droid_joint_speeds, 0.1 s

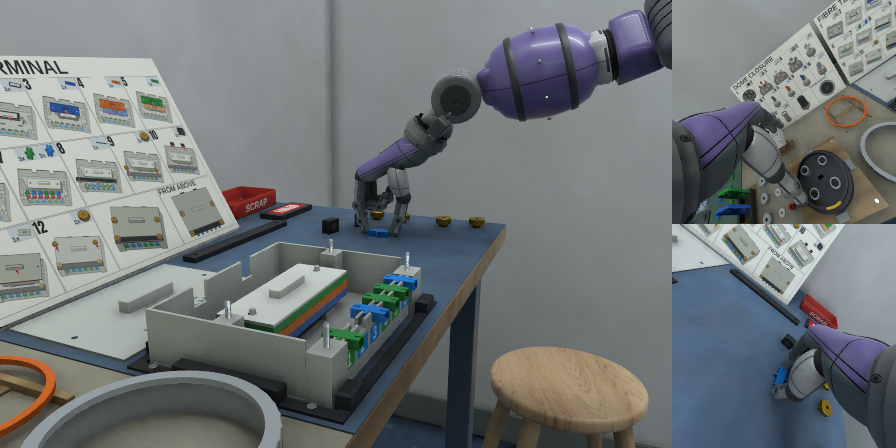R joints 23 55 -24 84 48 -38 12, 462 -410 16, 1 0 -100, 100 2 1, 15, tips 15 26 125, 15 70 127, 6 43 74, -10 40 66. L joints 64 91 -57 125 62 -55 43, 411 353 255, 0 0 -100, -100 0 0, 96, tips 15 12 123, 21 -106 124, 4 -106 125, -13 -107 122. Torso joints 509. Base. Camera 156 400 245, 41 -88 -25, -91 -42 -1

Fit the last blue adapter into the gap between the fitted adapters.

[0.00, 0.02, 0.01, 0.02, 0.01, -0.01, 0.01, 0.99, 0.005, 0.040, -0.009, 0.010, -0.036, -0.009, 0.000, -0.001, -0.016, 0.000, 0.001, -0.021, 0.00, 0.00, 0.00, 0.00, 0.00, 0.00, 0.00, 0.00, 0.000, 0.000, 0.000, 0.000, 0.000, 0.000, 0.000, 0.000, 0.000, 0.000, 0.000, 0.000, -0.001, 0.000, 0.000, 0.00]
